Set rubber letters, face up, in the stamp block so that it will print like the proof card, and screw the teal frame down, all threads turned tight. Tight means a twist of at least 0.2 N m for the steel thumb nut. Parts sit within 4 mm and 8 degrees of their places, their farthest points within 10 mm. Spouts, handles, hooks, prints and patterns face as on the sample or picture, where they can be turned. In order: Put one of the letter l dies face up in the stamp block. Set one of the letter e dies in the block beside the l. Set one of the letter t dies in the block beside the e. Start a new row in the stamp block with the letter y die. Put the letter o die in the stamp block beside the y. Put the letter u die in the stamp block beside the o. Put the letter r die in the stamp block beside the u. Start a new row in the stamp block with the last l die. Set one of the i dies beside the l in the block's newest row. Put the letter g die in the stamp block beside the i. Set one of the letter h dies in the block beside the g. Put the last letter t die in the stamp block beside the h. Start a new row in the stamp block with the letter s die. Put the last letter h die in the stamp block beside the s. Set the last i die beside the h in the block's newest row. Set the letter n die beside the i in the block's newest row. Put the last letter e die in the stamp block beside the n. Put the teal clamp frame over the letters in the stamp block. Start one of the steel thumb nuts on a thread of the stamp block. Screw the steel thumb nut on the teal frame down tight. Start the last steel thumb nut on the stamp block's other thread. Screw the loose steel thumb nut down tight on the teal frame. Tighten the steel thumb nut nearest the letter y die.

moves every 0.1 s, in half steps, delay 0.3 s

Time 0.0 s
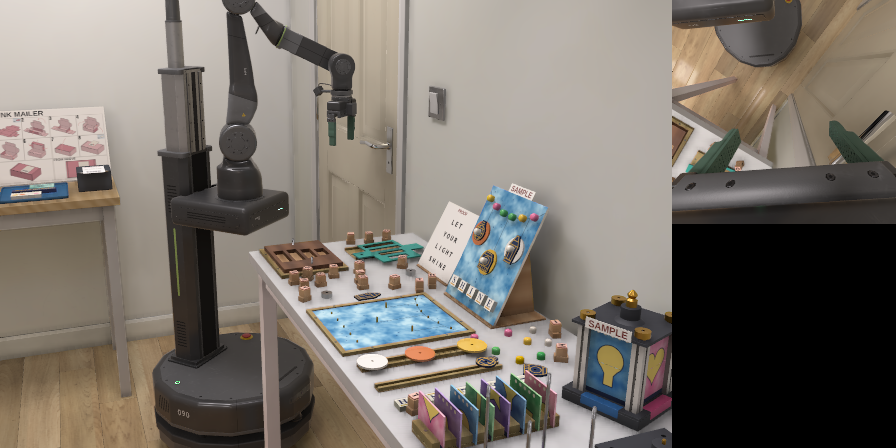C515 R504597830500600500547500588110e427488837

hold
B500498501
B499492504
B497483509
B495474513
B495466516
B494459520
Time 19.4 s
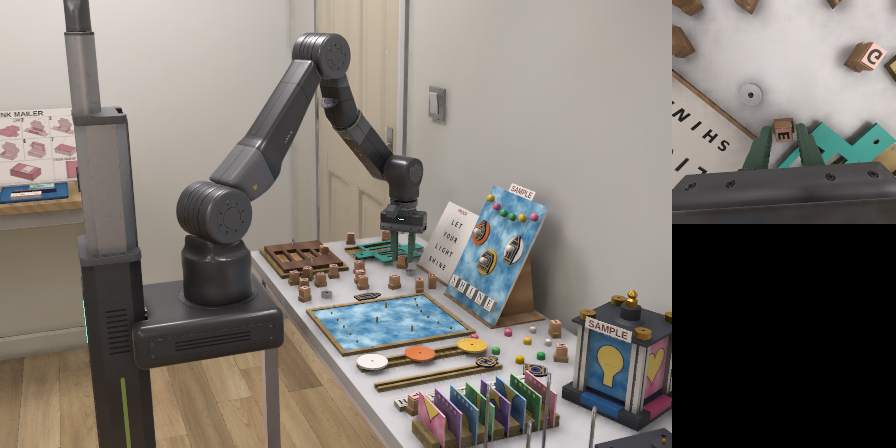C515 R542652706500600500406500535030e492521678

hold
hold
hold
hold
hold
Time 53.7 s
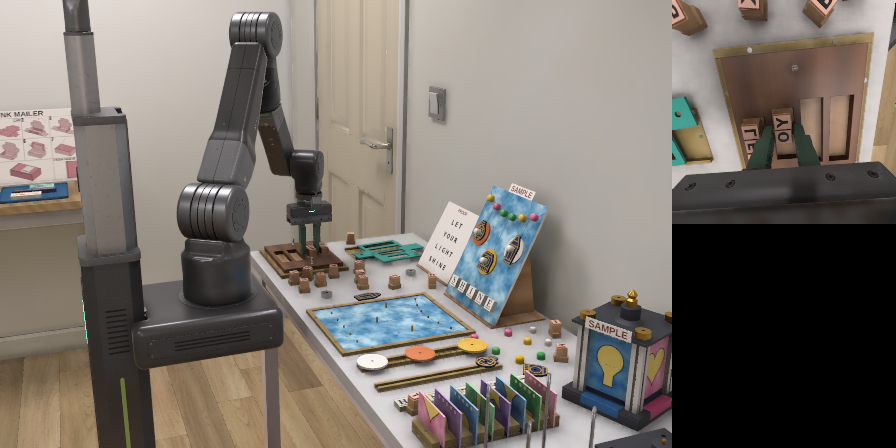C515 R482650719500600500406500467024e455509685

R519464485500514500500
R540472474500530500500
R567484455500550500500
R589492441500566500500
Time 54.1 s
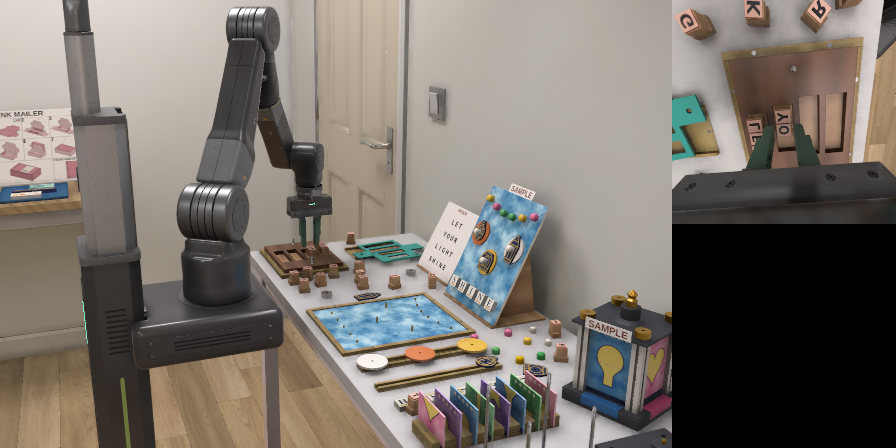C515 R483643718500600500405500469024e454505679

R600496433500574500500
R605498430500578500500
R607500429499580498500
R607500429499580498500
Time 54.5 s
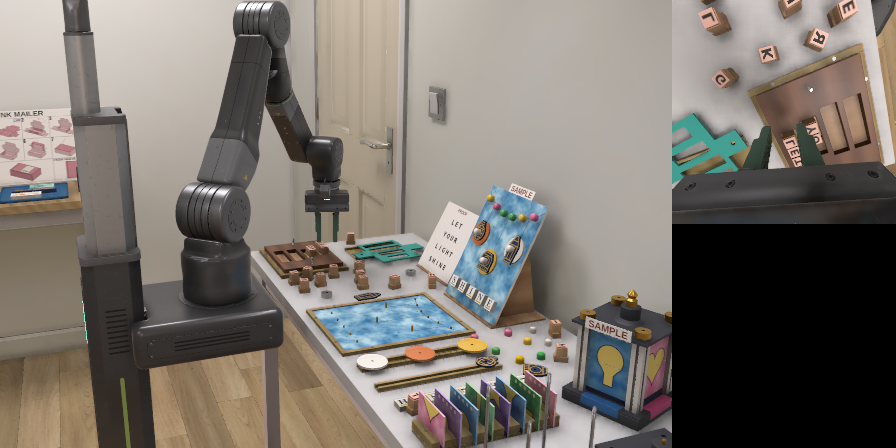C515 R502640706499600500401499517030e464504672

R607500429499580498500
R607500429499580498500
R608500431499580498500
R605502433500578500500
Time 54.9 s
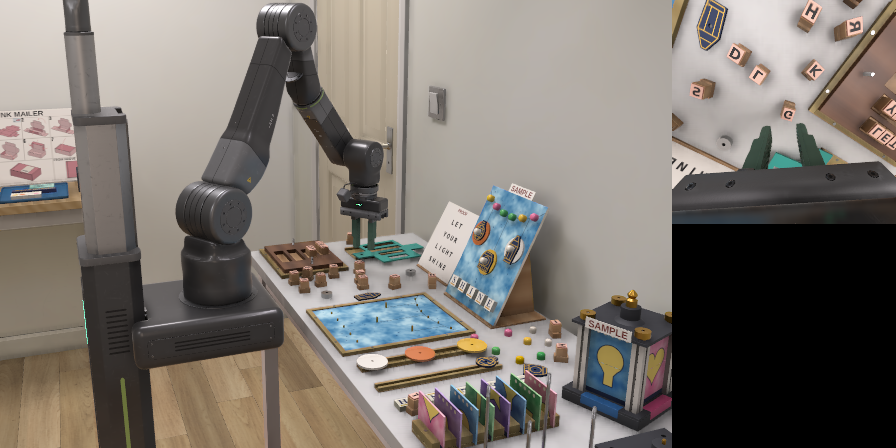C515 R526640691500600500429500570030e478506666

R598504434500576500500
R582508445499562498500
R558516460499544498500
R533520478499526498500
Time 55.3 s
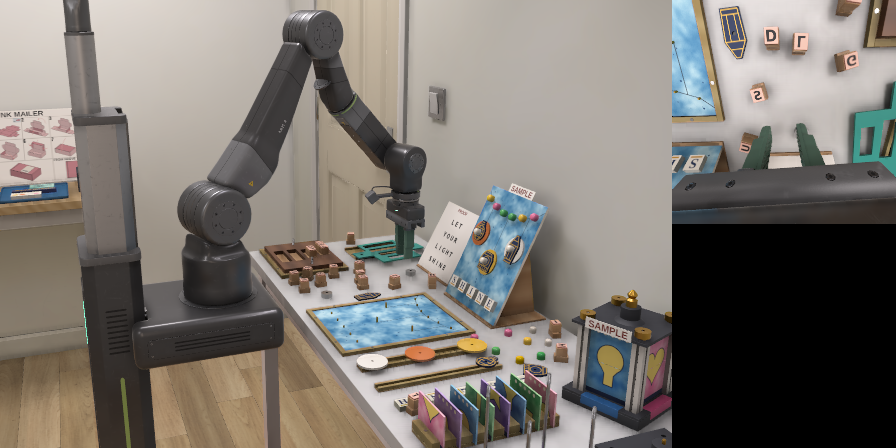C515 R546641678499600501474499597030e493511659

R513518491
R501510497499502498500
R497504499
R498500501500500500500
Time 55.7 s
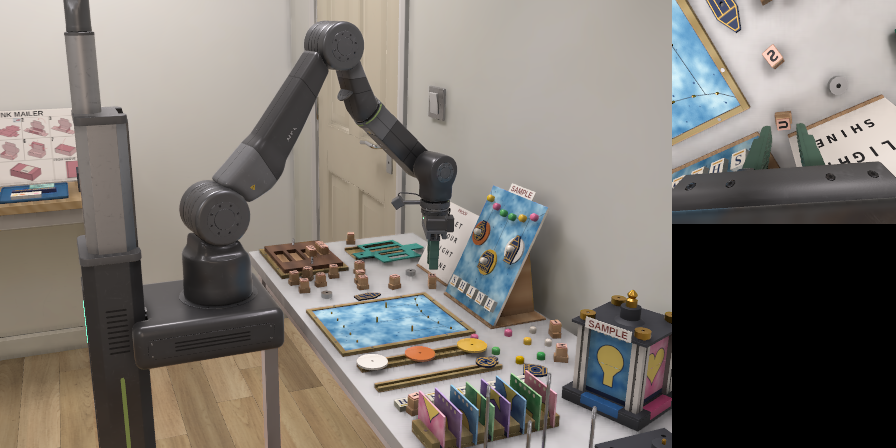C515 R558645671500600500504500600030e500515657

hold
hold
R497498499
hold
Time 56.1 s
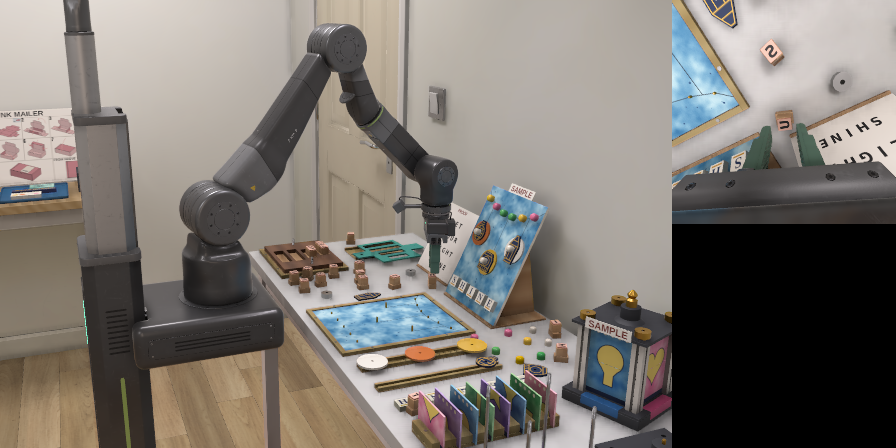C515 R558646671500600500504500600030e500516658

R496498500
hold
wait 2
R499502498500498500500
R497506499
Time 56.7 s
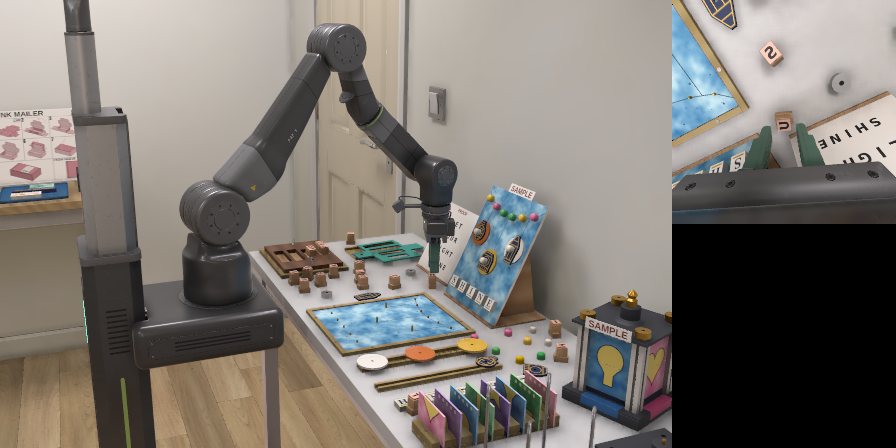C515 R557645671500600500504500600030e500515658

R498514501500496500500
R498520501500494500500
R500522500
R499520498
R499514498
